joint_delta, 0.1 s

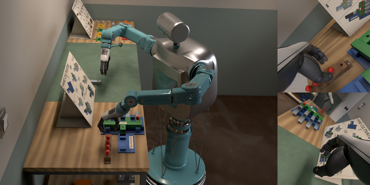R joints 110 91 -84 131 102 -64 -4, 406 -301 145, 0 0 -100, 71 70 0, 47, tips 15 15 125, 24 78 126, 6 78 126. L joints 115 39 -109 80 97 -45 9, 655 187 93, -1 0 -100, -85 53 0, 37, tips 15 -21 124, 24 -73 125, 7 -73 125. Torso joints 219. Base. Camera 1357 1408 1137, -50 -70 -50, -83 56 5

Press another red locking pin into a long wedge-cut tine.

R500501500500501500499499t500500500i500500500m500501500 L487490501477495508495501t500500500i500499500m500500500 B500500500
